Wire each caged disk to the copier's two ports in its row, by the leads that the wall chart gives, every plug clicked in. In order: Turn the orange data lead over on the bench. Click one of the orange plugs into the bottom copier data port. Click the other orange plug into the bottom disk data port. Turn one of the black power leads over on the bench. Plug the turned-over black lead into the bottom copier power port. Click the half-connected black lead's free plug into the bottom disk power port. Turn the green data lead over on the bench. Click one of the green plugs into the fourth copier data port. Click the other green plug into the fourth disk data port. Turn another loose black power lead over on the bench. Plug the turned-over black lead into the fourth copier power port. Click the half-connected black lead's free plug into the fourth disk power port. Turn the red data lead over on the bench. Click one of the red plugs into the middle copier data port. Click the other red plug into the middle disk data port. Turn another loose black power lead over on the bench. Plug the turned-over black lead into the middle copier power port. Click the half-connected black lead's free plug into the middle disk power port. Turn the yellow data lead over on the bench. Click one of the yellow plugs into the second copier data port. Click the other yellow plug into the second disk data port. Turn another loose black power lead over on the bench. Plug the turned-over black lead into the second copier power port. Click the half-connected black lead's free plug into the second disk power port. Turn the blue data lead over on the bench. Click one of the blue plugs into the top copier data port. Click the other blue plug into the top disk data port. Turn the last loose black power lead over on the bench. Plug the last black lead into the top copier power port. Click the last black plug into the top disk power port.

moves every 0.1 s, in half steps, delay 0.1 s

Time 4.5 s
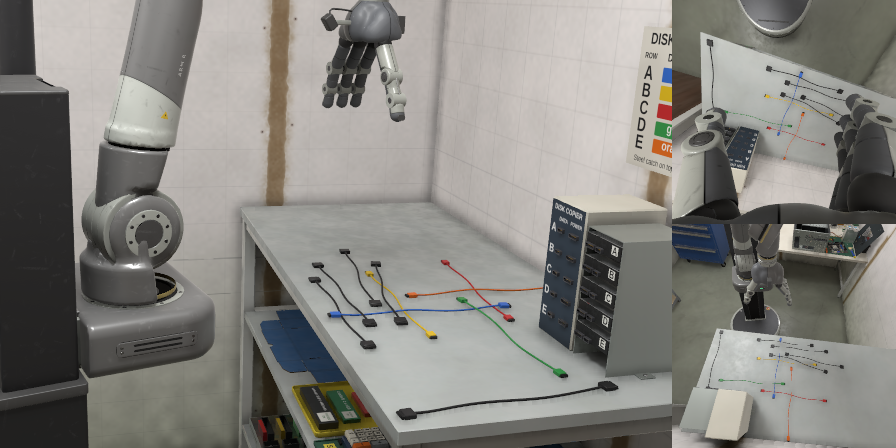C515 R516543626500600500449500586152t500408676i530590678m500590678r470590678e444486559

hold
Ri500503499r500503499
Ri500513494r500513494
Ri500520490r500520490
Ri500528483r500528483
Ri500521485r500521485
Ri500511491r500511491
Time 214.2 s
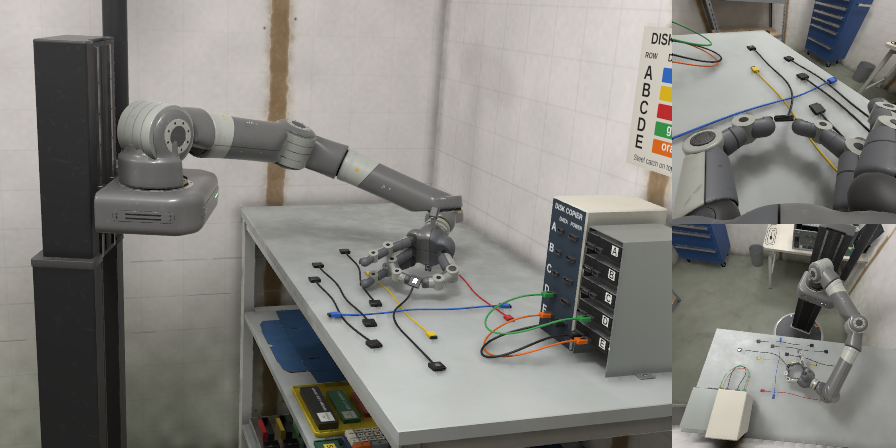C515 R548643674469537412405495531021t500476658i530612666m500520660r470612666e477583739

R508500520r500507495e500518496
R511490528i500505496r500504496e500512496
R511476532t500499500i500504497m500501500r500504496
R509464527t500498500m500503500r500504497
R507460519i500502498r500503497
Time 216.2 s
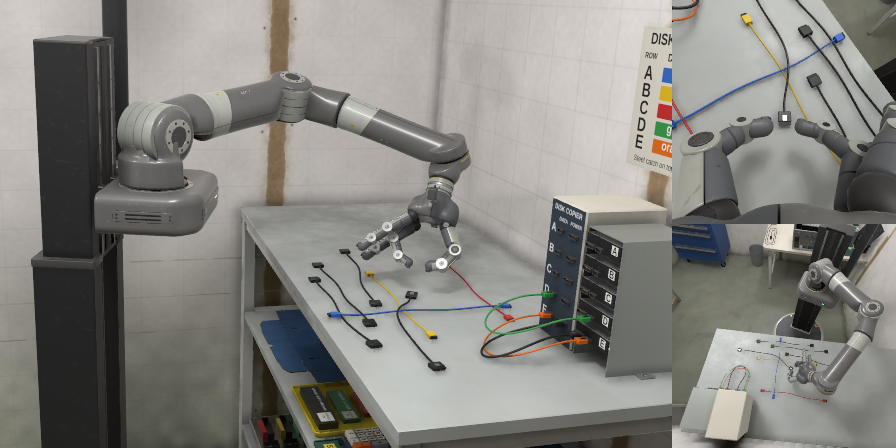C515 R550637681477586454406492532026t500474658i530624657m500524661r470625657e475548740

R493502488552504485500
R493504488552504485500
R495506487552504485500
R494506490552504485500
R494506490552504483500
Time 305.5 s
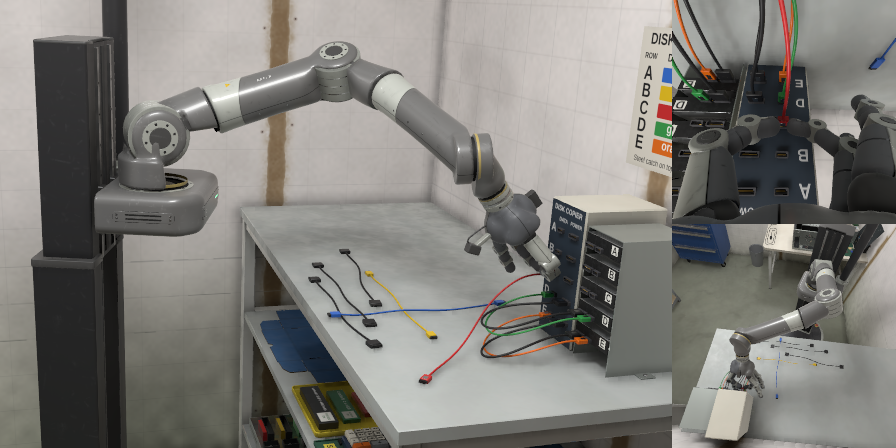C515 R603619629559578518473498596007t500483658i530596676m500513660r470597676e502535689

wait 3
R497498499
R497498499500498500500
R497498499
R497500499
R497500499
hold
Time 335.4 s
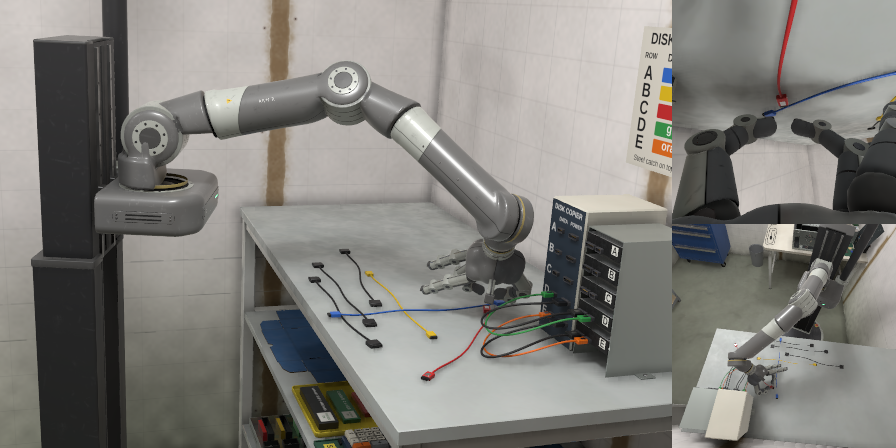C515 R585642659509575565404489526017t500479658i530625657m500519660r470625657e507543663

hold
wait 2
R500510500504496500500
R498520501508494499500
R497530499510494498500
R499530498508496499500
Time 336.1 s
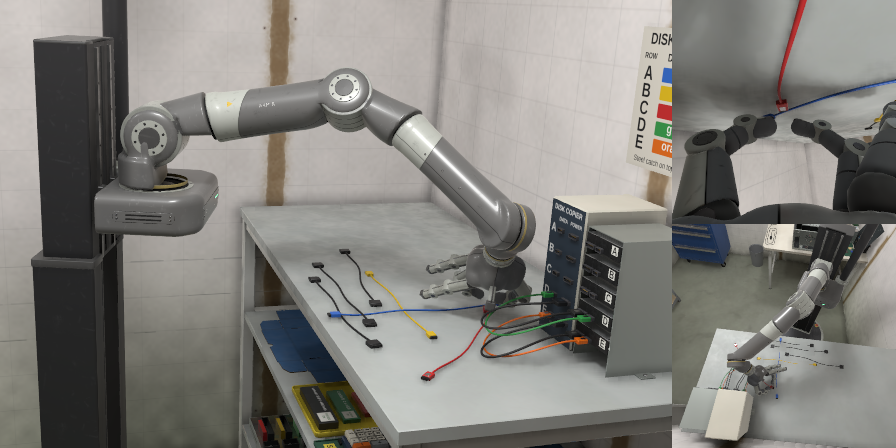C515 R585645660507573568403488522017t500479658i530625657m500519660r470625657e507546661

R499526498504498500500
R499516498
R498508501
hold
hold
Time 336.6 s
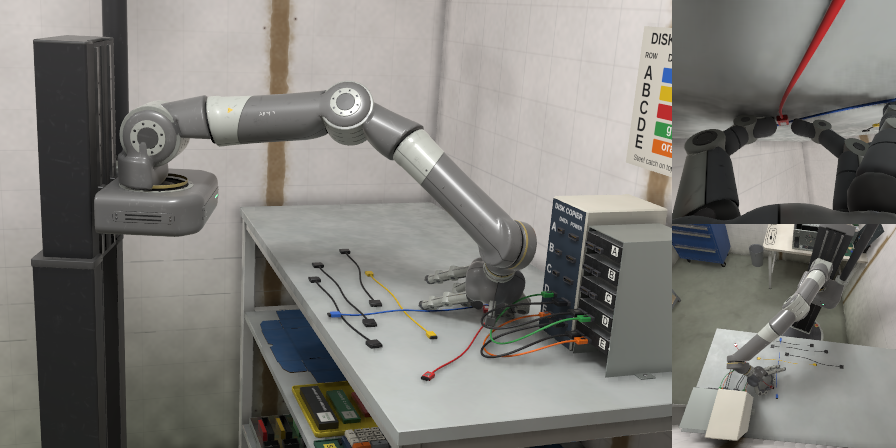C515 R584650659506570571403487520017t500479658i530625657m500519660r470625657e508552657

hold
Rt500505500m500495500
hold
Rm500495500
Rt500504500m500495500
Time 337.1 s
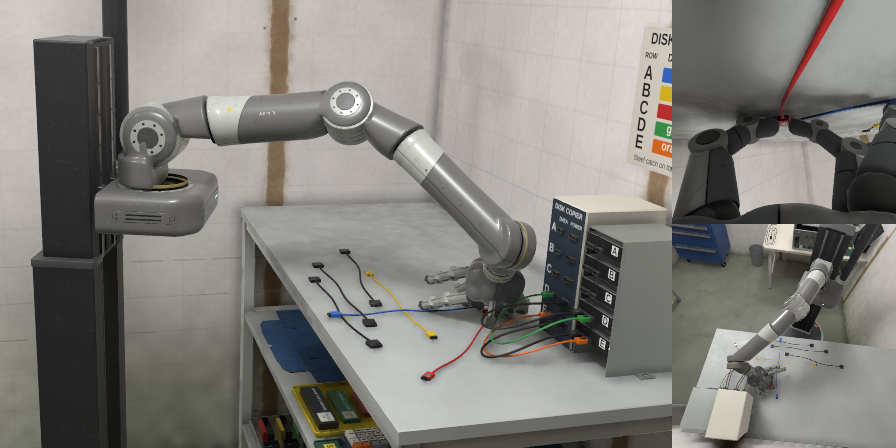C515 R584650659506571571403488520010t500482658i530625657m500515660r470625657e508552657

Rt500499499m500499499
Rt500503497i500497503m500493496r500497503
Rt500507496i500493506m500488493r500493506
Rt500509495m500485492r500493506
Ri500492506r500492506
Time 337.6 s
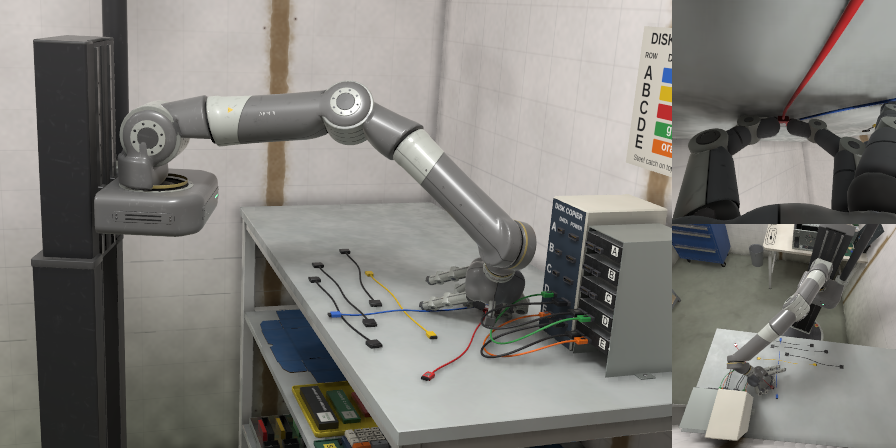C515 R584650659506571571403487520007t500483658i530621660m500513660r470619661e508552657

Ri500492506r500492506
Rt500510495i500492506r500492506
Ri500492506r500492505
Rr500492505
Rt500510494i500492506m500485492r500492505
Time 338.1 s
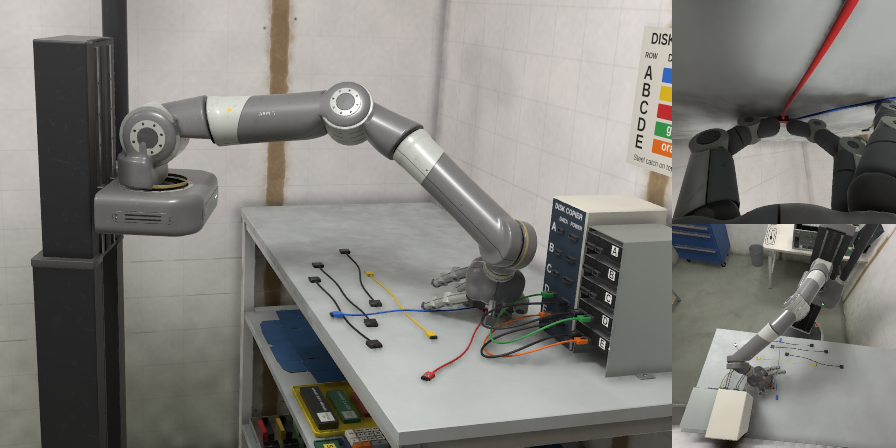C515 R584650659505571571403487520007t500483659i530618662m500513660r470609669e508552657

Rr500492505
R502496499
R502488499501502497500
R500472496501508497500i500492505r500498501
R496452491499514496500i500492505e491446525
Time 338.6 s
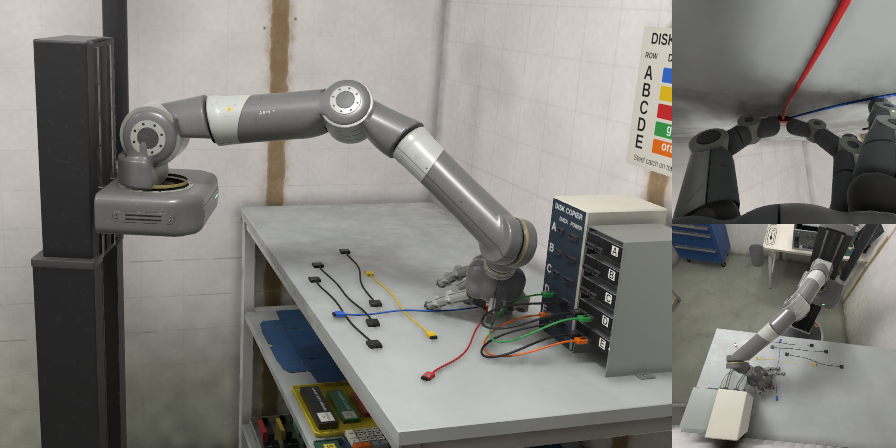C515 R584648659506570571403487522007t500483659i530612667m500513660r470600675e508552657

R493434483495522498500i500492505
R494422479493532499500i500492505r500499500
R493412473492540497500i500492504
R494408470492542497500
R502412462491544499500i500496502r500497501
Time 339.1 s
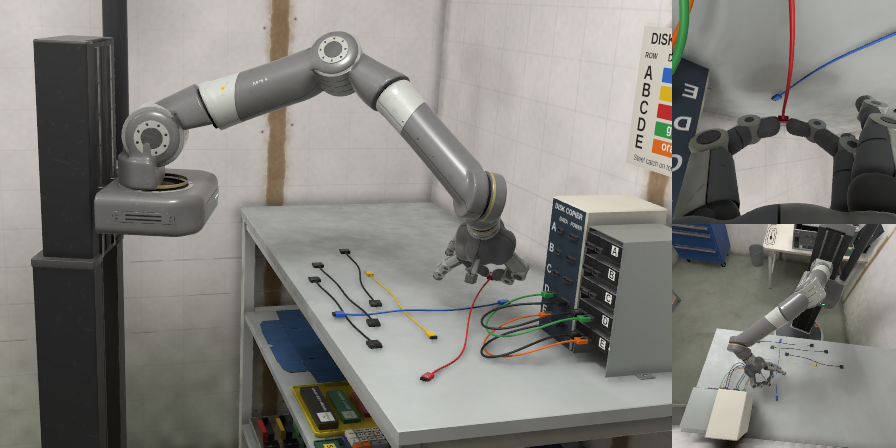C515 R583627653528573562414492550007t500483659i530599674m500513660r470598675e502530667

R512422454492544501500i500496502
R522440443492544501500
R529464432489546500500
R530490430490546502500e502510532
R528510435490544502500e511524532
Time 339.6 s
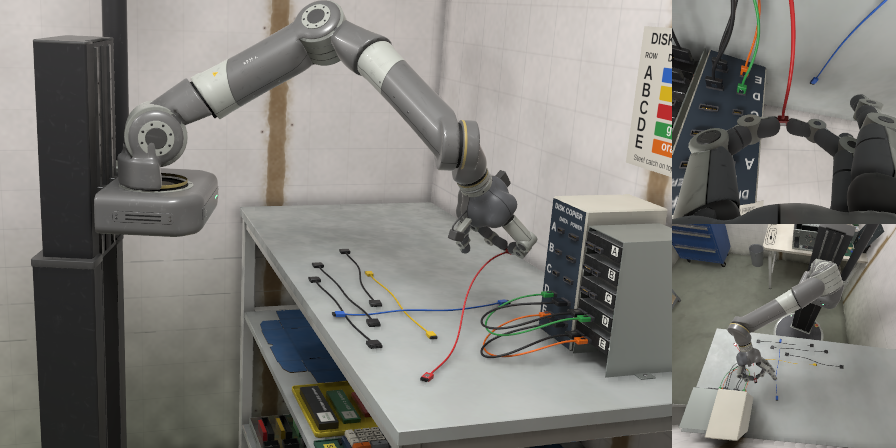C515 R589611635551578535447497584007t500483659i530595676m500513660r470595676e495517679

R529524449492542501500e513532533
R532528468492538501500
R534526488494526500500
R533520502496516500500
R526516507496508501500
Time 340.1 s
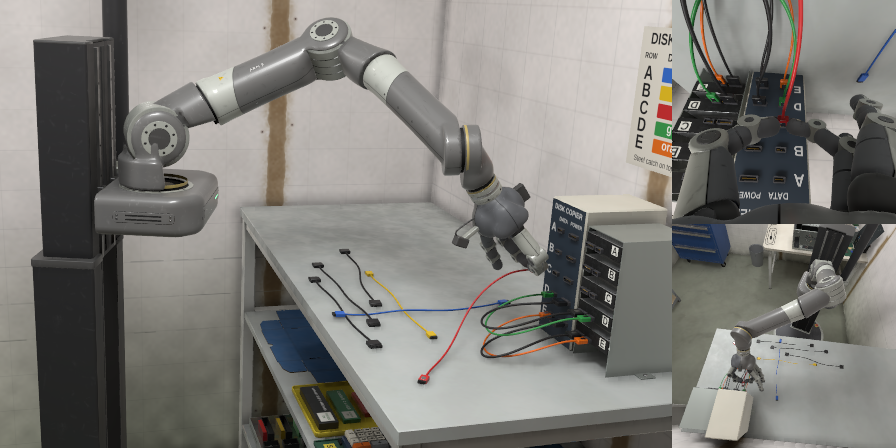C515 R598617627558580515473501596007t500483659i530595677m500513660r470595676e498525686

R517510506
R510504503
hold
hold
hold
R503500501
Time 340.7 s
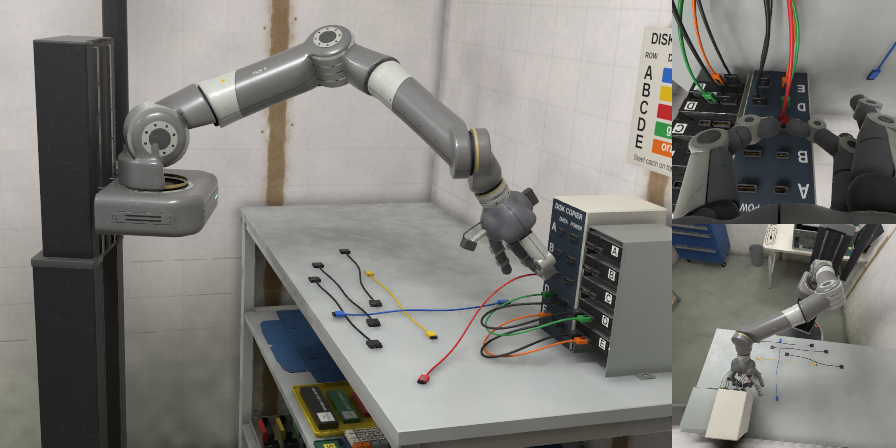C515 R601619628557581514474502597007t500483659i530595677m500513660r470595676e499528687

R505500502499502498500
R506500504
R504500505502502499500
R505500502
R504500500
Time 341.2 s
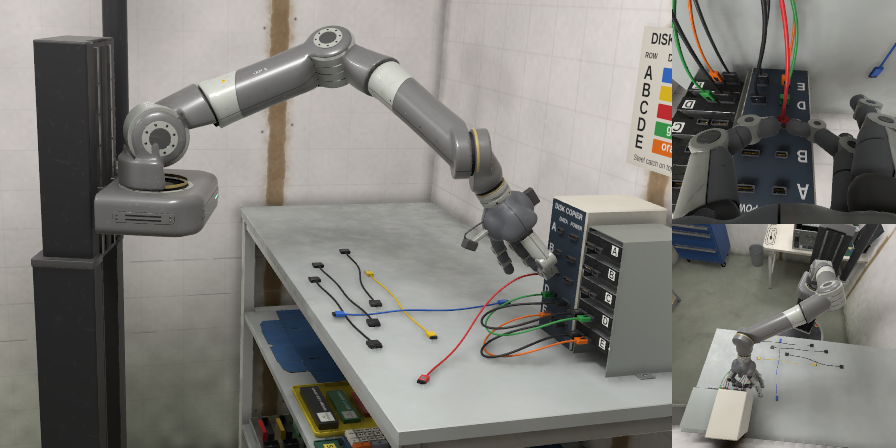C515 R602619629558580513476502597007t500483659i530595677m500513660r470595676e499528687

R503500501
hold
hold
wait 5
R501498502
hold
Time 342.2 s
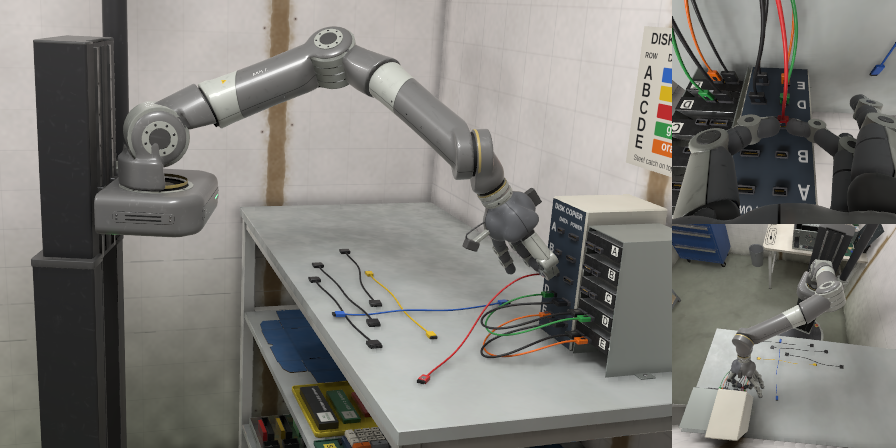C515 R603619629558580513476502597007t500483659i530595677m500513660r470595676e499528687

R503498503
R505500502
R505500502
R504500500
hold
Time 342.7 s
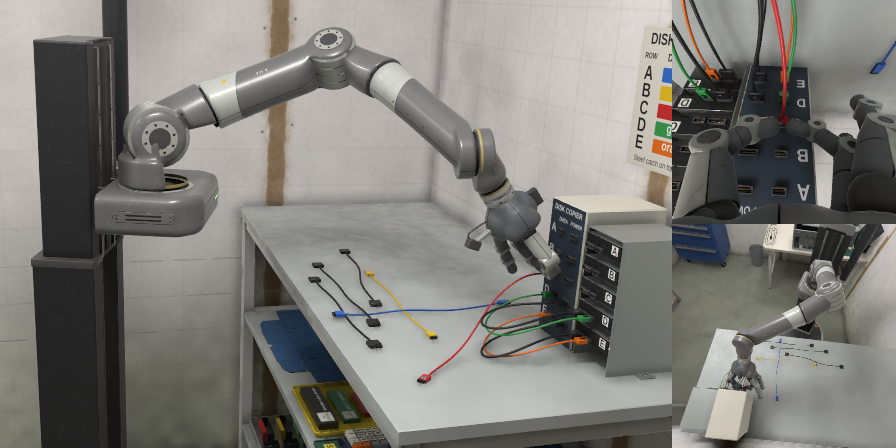C515 R604619629558580513476502597007t500483659i530595677m500513660r470595676e500529687

hold
hold
R502500499t500515491i500502499m500478486r500501499
R503500501t500518488i500501499m500473481r500501500
R503500501r500501500
R505498502t500519488i500499500m500472481r500499500
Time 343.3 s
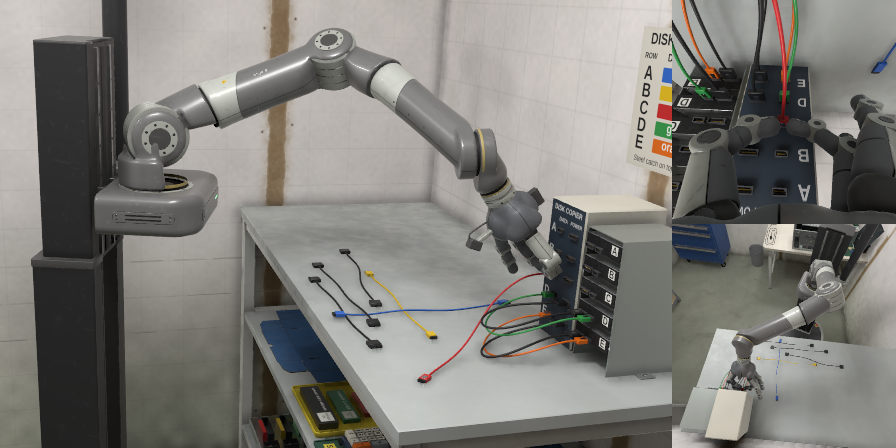C515 R604619629558580513476502597007t500483659i530596676m500513660r470596676e500529687

hold
R505500502
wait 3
R508500503t500518488m500474483r500500501
hold
R510500503t500517488m500475484
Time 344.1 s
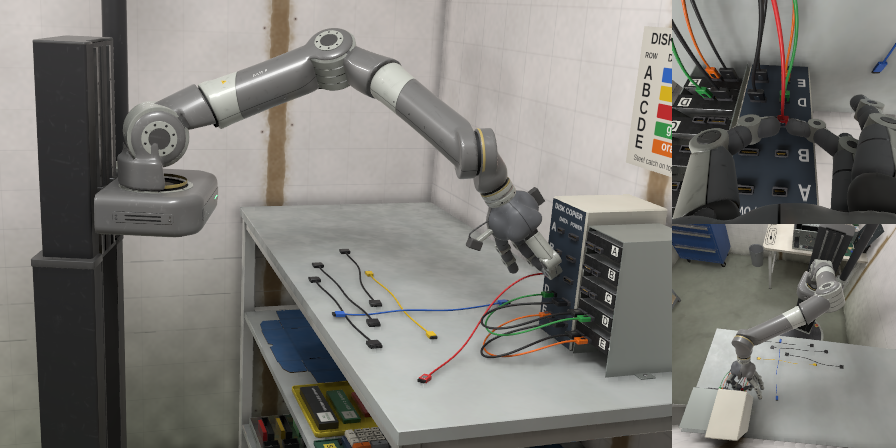C515 R604619629558580513476502597007t500483659i530595676m500513660r470595676e500529687

hold
R510500504t500516489m500476485
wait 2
R507500501t500515490m500479487
R503500501t500511493m500484491
Rt500504498m500494498
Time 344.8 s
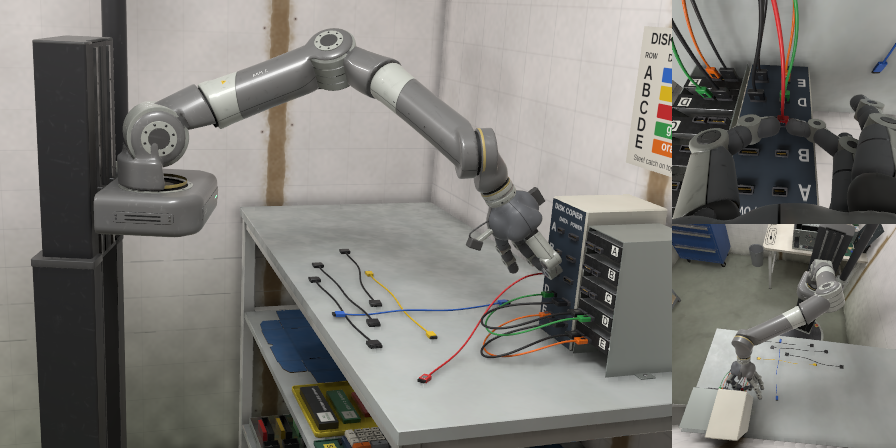C515 R604619629558580513476502597007t500483659i530595676m500513660r470595677e500529687

R503500501t500499500m500501500
Rt500498500m500502500
Rt500496500m500504500
Rt500495500i500507497m500505500r500507496
Rt500497499i500516491r500517491
